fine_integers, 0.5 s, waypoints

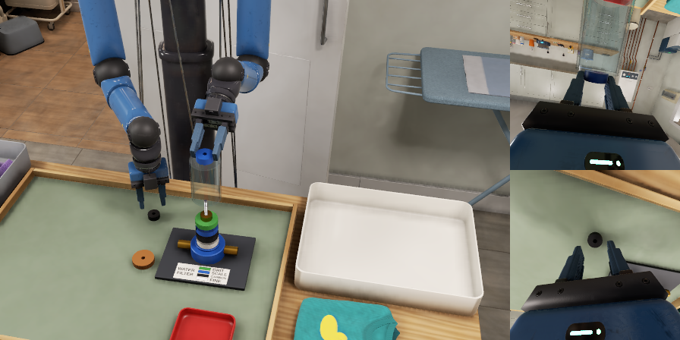R 454 -48 72, 0 -1 -100, -25 97 -1, 44. L 585 110 339, 92 -20 -35, 21 98 0, 39. Base. Camera 1611 207 1134, -77 1 -64, 0 100 1
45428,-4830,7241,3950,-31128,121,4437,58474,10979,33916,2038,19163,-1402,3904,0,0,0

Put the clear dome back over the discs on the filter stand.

45295,-4840,3612,4189,-31099,-10,4437,58522,10588,29442,2068,19151,-1420,0,-4,-18,-3
